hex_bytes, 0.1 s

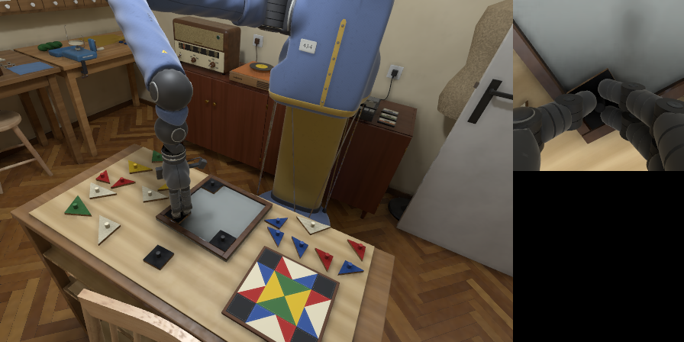R -172 612 604, 0 100 0, 40 0 -92, 3, tips 0 -14 176, 15 9 178, -15 14 178. Base. Camera 663, 6 60 80, 100 -9 0

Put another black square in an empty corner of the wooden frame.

7F77FC80C800800800FFF800800800800800800800800800800800800
